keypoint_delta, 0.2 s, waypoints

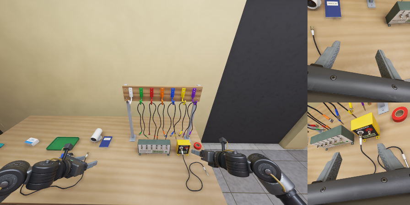R 262 578 401, -33 64 69, 93 34 13, 75. L -348 579 351, 23 71 67, 95 0 -33, 75. Base. Head 0 31. Camera 787, 0 52 85, 100 0 0

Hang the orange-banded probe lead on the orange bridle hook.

R531494480507524486511495504 L500500500 B500500500 E499501
